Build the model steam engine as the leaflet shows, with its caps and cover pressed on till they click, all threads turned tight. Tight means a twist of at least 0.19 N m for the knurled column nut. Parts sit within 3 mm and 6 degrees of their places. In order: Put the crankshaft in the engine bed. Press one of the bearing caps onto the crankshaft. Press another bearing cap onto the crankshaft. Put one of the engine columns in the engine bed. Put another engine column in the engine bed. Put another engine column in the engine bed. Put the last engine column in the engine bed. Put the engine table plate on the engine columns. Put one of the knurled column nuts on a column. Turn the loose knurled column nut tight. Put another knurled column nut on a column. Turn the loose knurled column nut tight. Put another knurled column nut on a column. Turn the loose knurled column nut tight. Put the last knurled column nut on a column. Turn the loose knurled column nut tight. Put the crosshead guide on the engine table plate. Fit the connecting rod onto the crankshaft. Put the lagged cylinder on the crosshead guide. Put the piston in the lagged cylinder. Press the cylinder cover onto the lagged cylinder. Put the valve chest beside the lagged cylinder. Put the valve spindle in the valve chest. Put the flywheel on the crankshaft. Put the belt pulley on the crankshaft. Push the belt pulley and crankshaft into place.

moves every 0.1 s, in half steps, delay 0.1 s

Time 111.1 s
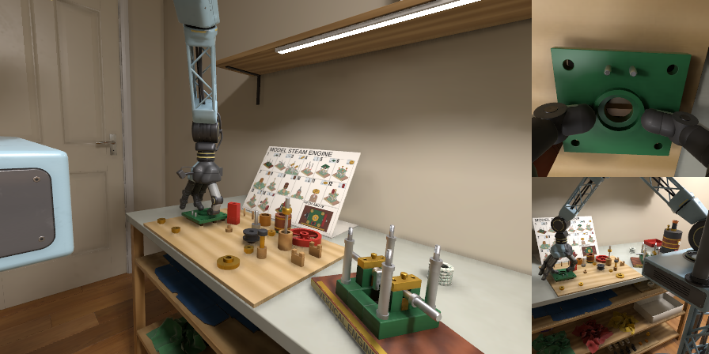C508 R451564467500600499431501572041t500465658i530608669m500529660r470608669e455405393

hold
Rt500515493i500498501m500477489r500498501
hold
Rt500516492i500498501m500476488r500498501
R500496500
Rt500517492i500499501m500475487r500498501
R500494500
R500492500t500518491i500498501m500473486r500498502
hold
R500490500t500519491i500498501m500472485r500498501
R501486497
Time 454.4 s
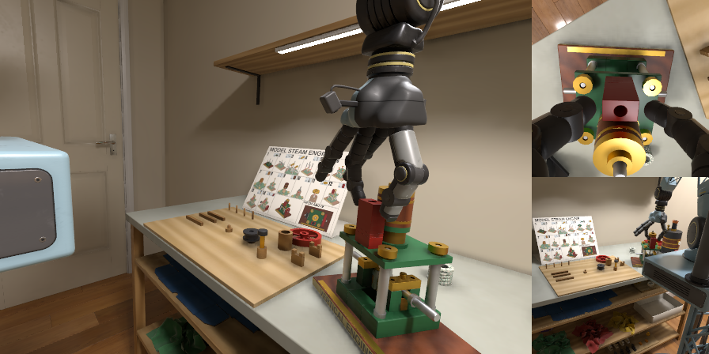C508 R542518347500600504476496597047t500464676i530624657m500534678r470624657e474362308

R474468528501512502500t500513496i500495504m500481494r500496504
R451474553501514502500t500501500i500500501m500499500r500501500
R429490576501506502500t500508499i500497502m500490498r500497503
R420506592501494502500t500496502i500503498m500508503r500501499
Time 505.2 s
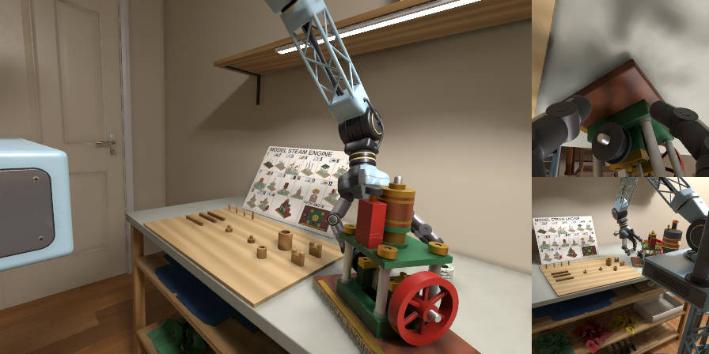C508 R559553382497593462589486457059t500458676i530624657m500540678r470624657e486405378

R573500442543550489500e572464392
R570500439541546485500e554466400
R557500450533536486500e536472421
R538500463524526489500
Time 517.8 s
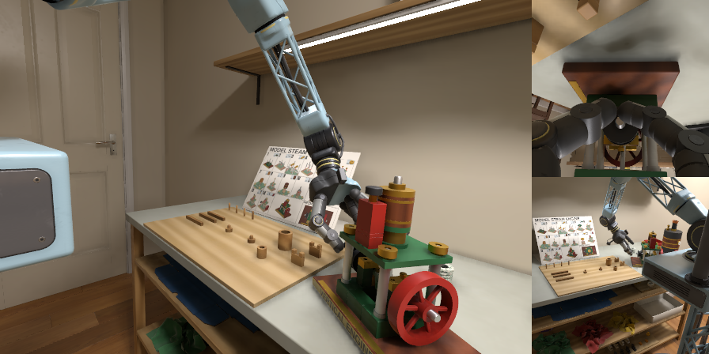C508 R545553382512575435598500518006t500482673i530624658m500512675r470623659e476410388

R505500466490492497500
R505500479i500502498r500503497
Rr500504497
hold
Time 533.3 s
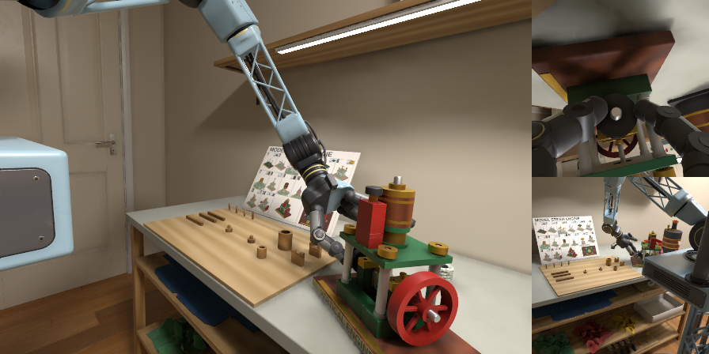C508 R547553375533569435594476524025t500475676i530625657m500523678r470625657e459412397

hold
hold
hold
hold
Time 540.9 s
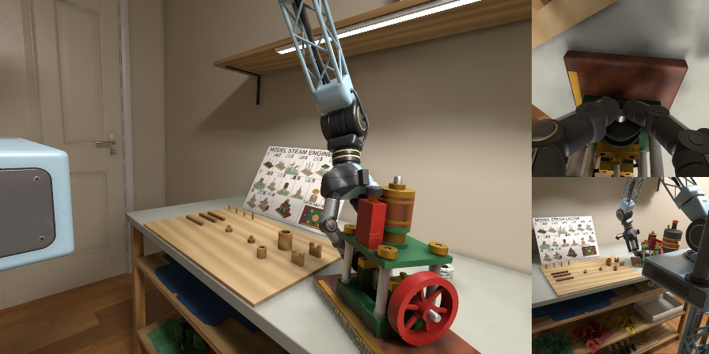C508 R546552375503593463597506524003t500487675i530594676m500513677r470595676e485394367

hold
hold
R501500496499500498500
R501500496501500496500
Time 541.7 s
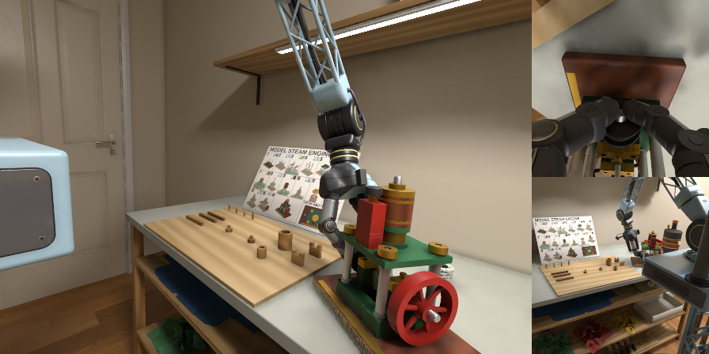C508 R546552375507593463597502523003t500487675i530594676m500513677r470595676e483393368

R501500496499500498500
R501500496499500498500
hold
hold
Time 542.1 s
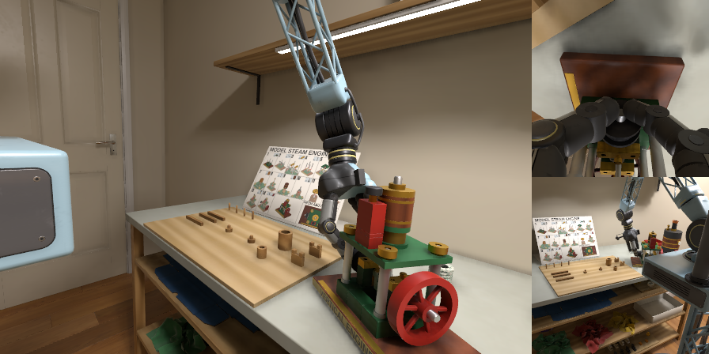C508 R546552375508593464597500523003t500487675i530594676m500513677r470595676e482393368

hold
R501500496499500503500
R501500496499500504500
hold
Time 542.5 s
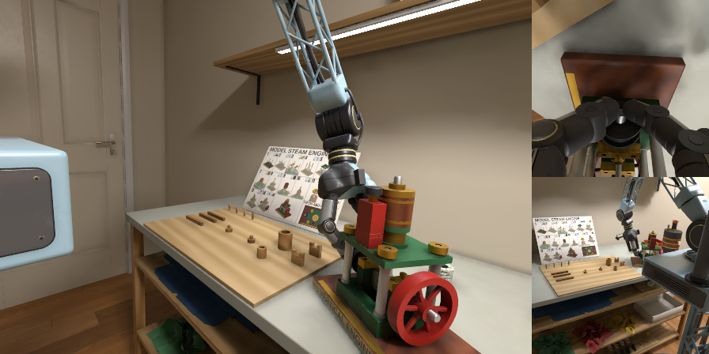C508 R546552375507593463597501523003t500487675i530594676m500513677r470595676e482393368

R501500496499500503500
hold
hold
Rt500507497m500488495
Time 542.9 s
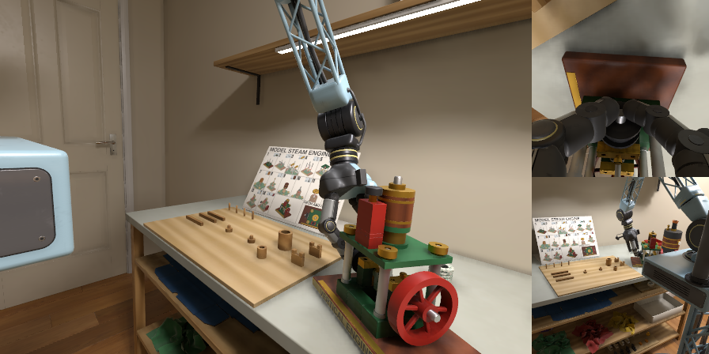C508 R546552375506593463597503523003t500487675i530594676m500513677r470595676e483393368

Rt500503499m500496498
Rt500499500m500501500
hold
Rt500499500
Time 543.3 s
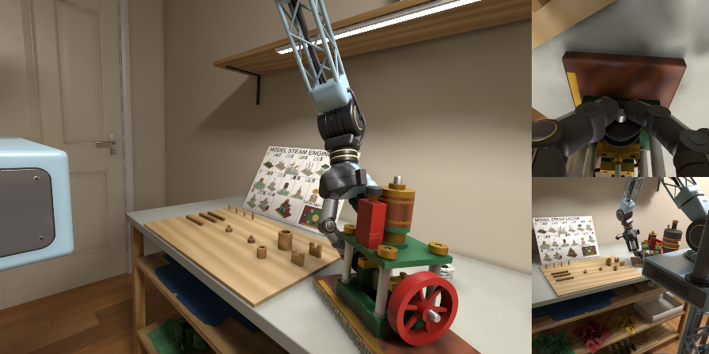C508 R546552375506593463597503523005t500486675i530594676m500514678r470595676e483393368

Rt500499500m500501500
Rt500497500m500502500
R501500497t500496500m500503500
Rt500496499m500503499
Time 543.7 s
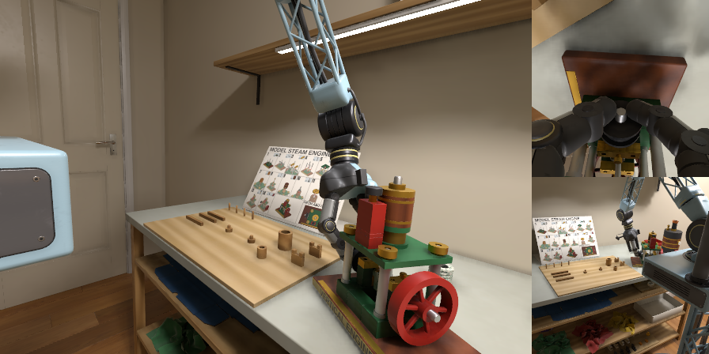C508 R546552374506593463597503523010t500483676i530594676m500516678r470595676e483393367

Rt500498500i500502499m500501500r500502499
Rt500498500i500515492r500515492
Ri500520489r500517491
Ri500517490r500516490
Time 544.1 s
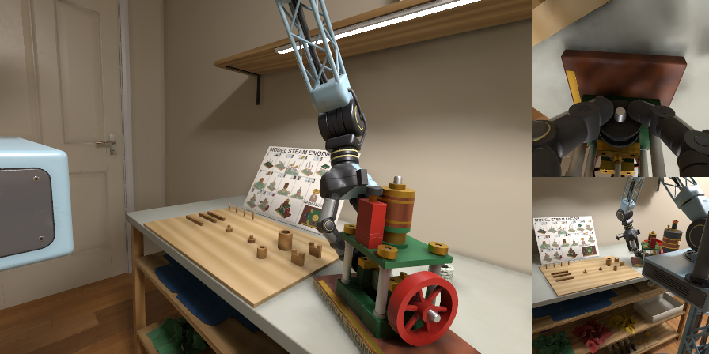C508 R546552374506593463597503523014t500480675i530603672m500518678r470603672e484393367

Ri500514490r500515489
Ri500511491m500501500r500513490
R499500503i500509493
R496500514r500505496
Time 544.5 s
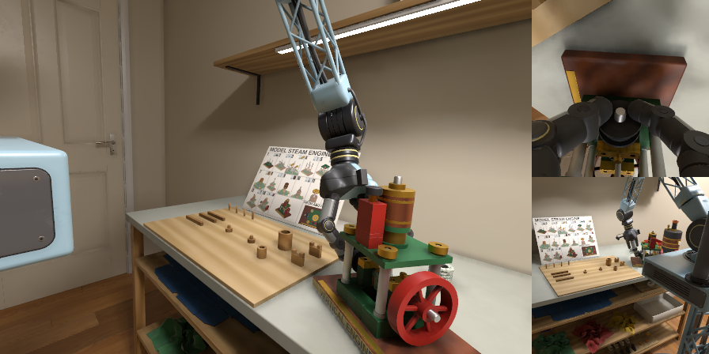C508 R546552374506593463597503523015t500480676i530621660m500518678r470621660e484393367

R493500528502502499500
R496500536506512500500
R502498535511524500500
R515498531515540501500
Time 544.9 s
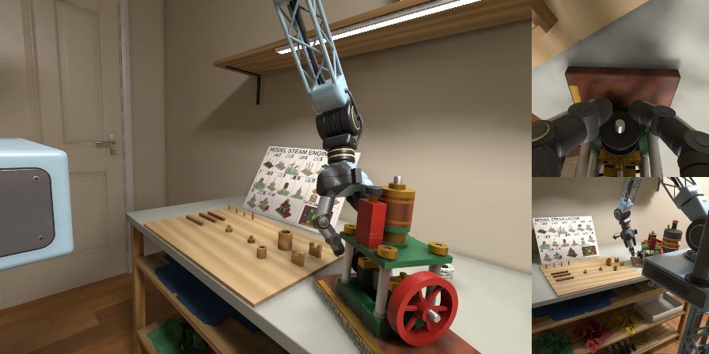C508 R545552380504594465598502517016t500480676i530625657m500519678r470624657e483394369

R531500527519552500500
R552502509521562499500
R569502486522568496500
R580500463521570493500
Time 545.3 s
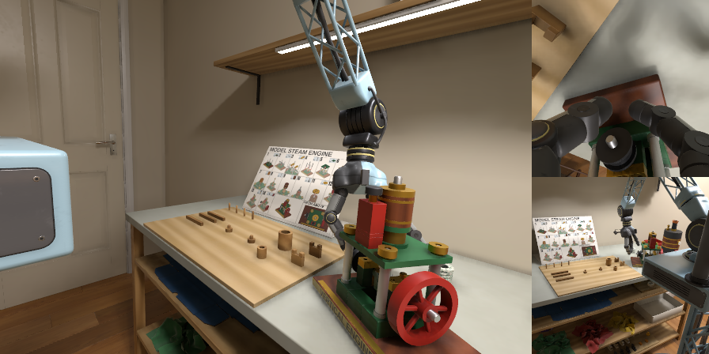C508 R553553384494597478597501477016t500480676i530625657m500519678r470624657e490396365

R583502447519568489500
R579504442517564488500
R572504440516558486500
R557504450512544487500
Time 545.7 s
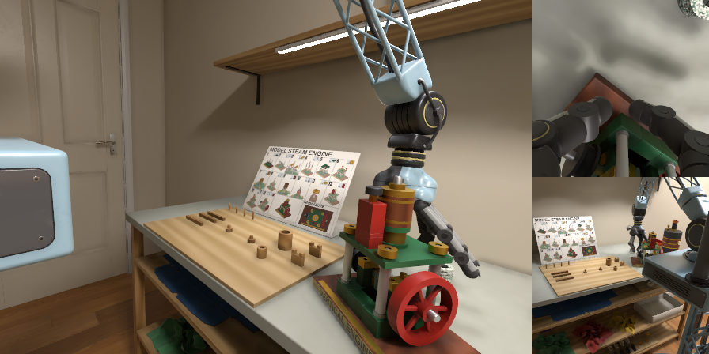C508 R570553374495600494575500434016t500480676i530625657m500519678r470624657e500397355

R538504463507530491500
R519502483504516494500
hold
hold
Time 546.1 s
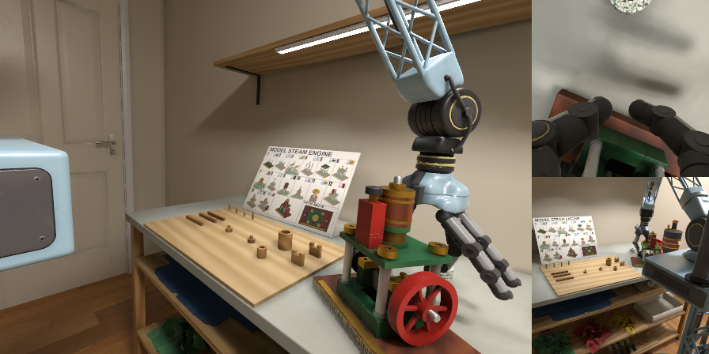C508 R578554368500600500561500421016t500480676i530625657m500519678r470624657e504397350

hold
R508476506t500497500m500502500
R517448511t500494500m500506500e487480492
R526420518t500491500m500509500e477472489
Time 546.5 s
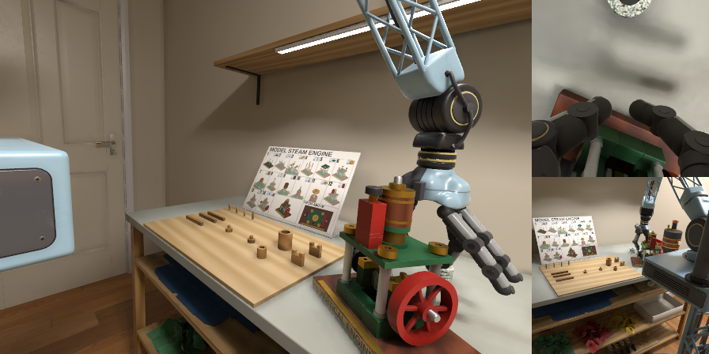C508 R579551369500600500561500421018t500478676i530625657m500520678r470624657e503396349

R528408520t500489500m500511500e474472492
R526418518e479476495
R520440514e486484496
R512470509e493494498
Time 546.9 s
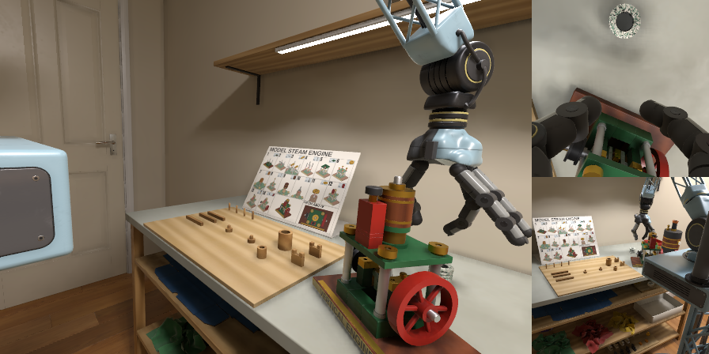C508 R584533372500600500561500421040t500468676i530625657m500531678r470624657e498390347

Re497498499
hold
hold
hold
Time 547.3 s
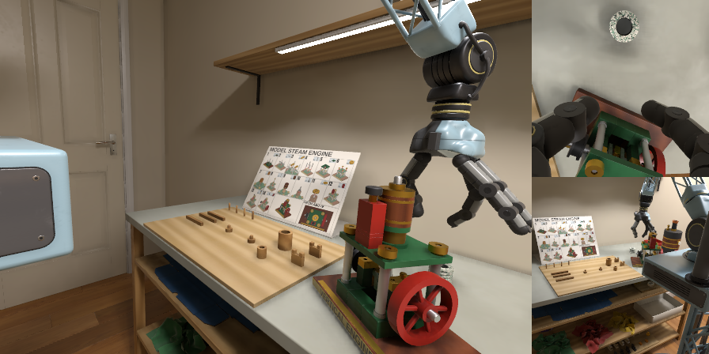C508 R585531373500600500561500421042t500467676i530625657m500532678r470624657e497389347

hold
hold
hold
hold
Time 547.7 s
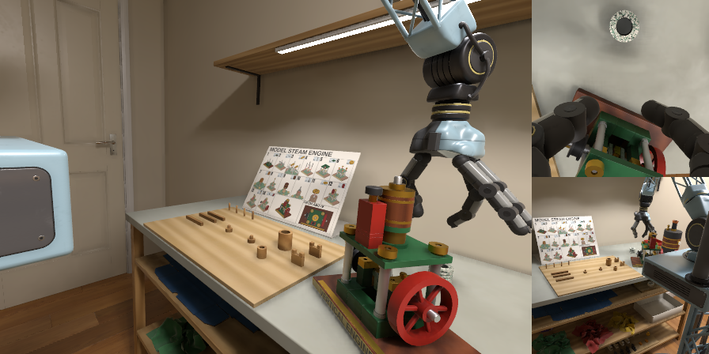C508 R585531373500600500561500421042t500467676i530625657m500532678r470624657e497390347

hold
hold
hold
hold
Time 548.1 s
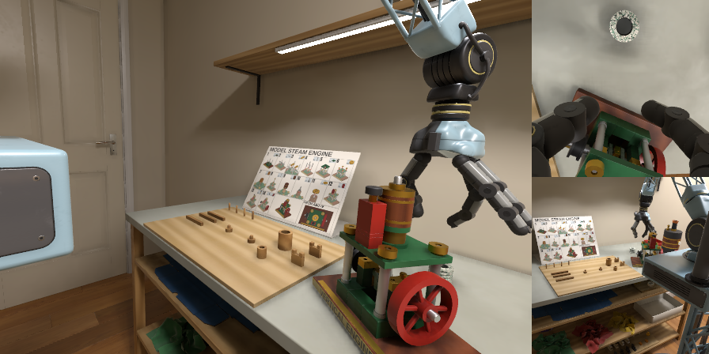C508 R585531373500600500561500421042t500467676i530625657m500532678r470624657e497390347

done
